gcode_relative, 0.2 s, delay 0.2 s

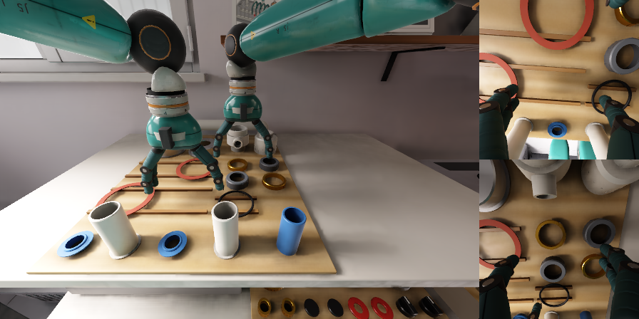R 584 -9 70, -1 -1 -100, 1 -100 1, 124, tips 0 -71 145, 12 70 146, -12 70 146. L 460 113 59, 1 1 -100, 2 -100 -1, 124, tips 0 71 146, 12 -70 147, -12 -70 147. Base. Head 0 30. Camera 199 0 269, 87 0 -50, 0 -100 0

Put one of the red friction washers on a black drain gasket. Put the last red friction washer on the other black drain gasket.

T1 G91 G1 X0.0 Y0.0 Z0.0 A0.0 B0.0 C0.0 S123.9
T2 G91 G1 X0.0 Y0.0 Z0.0 A0.0 B0.0 C0.0 S123.4
M100 (base) -1.0 21.1 0.0
